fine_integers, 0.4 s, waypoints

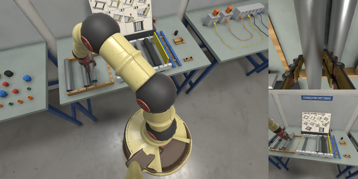R 714 35 94, 37 -15 -92, 37 93 0, 47. Base. Camera 31 154 901, 34 -28 -90, -62 -78 1
71364,3522,9429,5089,26910,-1096,4683,0,0,0

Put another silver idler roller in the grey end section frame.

68987,-2824,13286,5042,26969,-1030,3695,-4,2,2
